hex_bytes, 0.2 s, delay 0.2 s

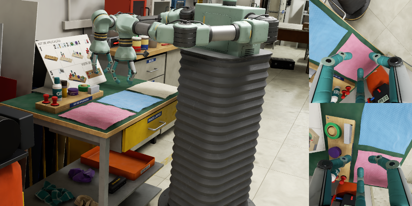R -242 413 1736, -4 100 5, 65 7 -75, 38, tips 0 -34 147, 26 15 146, -15 9 146. L -100 412 1571, 5 100 -6, 65 -8 -76, 47, tips 0 32 147, 27 -16 147, -27 -16 147. Base. Camera 1382, 2 31 95, 100 -6 0

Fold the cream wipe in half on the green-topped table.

800800800800800800BA7800800800800800800800800800800800800800800800A9B8008008008008008008008008008518D0675
